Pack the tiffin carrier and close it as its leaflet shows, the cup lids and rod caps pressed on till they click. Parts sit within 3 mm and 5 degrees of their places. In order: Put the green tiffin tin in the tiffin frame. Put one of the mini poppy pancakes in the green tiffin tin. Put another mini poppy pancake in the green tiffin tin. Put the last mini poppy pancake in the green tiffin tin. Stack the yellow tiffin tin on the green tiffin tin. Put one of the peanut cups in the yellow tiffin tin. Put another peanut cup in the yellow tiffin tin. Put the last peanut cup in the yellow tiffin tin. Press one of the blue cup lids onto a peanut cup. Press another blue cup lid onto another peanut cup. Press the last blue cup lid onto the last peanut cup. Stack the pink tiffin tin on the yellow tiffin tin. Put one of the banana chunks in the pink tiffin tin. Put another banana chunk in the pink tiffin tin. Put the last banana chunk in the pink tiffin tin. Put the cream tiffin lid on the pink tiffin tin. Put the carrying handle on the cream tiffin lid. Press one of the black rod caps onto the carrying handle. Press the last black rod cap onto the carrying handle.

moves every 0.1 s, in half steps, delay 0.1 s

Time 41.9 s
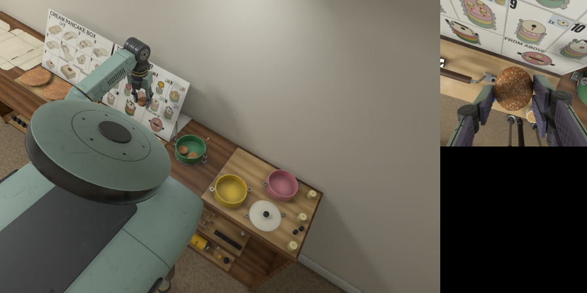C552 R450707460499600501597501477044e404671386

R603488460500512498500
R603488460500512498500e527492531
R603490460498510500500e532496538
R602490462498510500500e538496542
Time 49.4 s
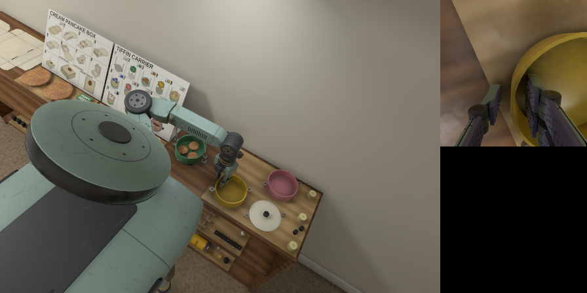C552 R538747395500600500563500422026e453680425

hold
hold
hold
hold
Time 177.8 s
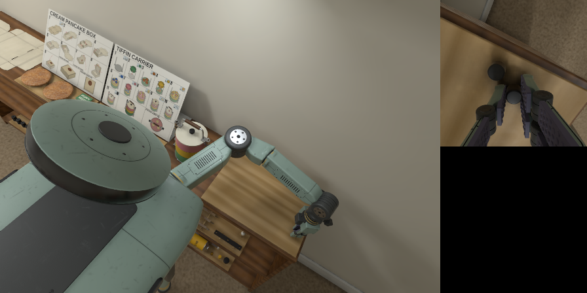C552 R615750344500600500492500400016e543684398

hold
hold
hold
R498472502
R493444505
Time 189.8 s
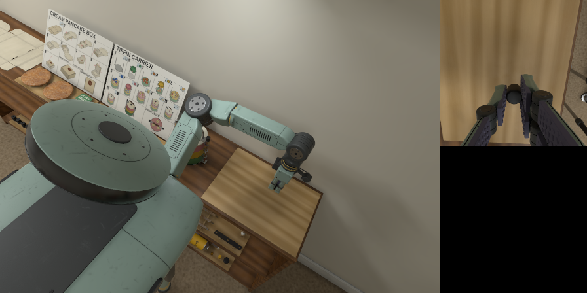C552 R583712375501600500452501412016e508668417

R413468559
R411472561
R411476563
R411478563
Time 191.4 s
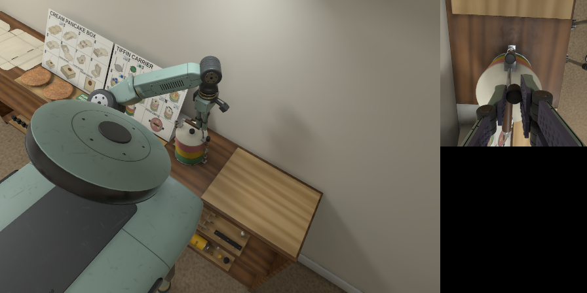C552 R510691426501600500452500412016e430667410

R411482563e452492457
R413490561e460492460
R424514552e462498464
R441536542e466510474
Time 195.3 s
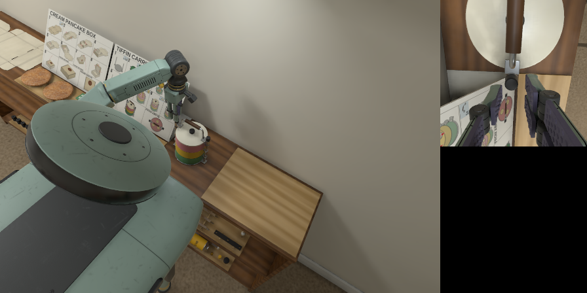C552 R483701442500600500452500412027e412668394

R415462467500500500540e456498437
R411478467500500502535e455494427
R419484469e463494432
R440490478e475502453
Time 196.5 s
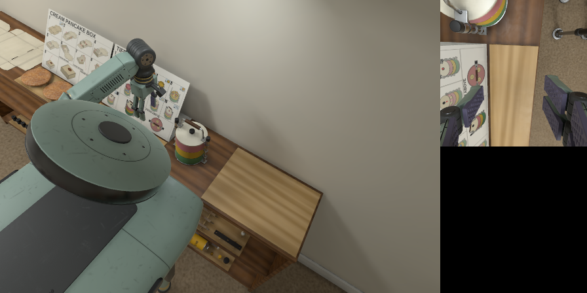C552 R457690432500600500452500412070e400668374

hold
hold
hold
hold
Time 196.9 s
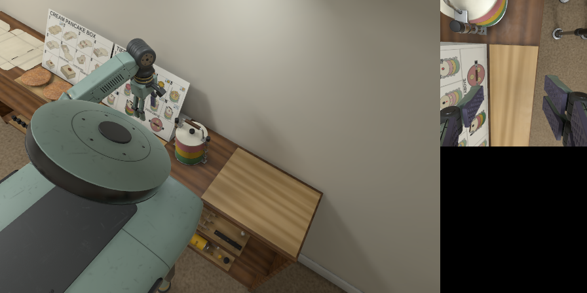C552 R457690432500600500452500412070e400668374

hold
hold
hold
hold
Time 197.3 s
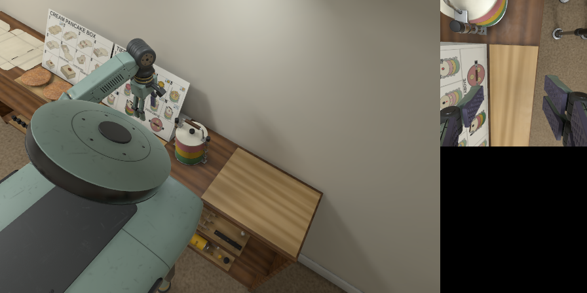C552 R457690432500600500452500412070e400668374

done
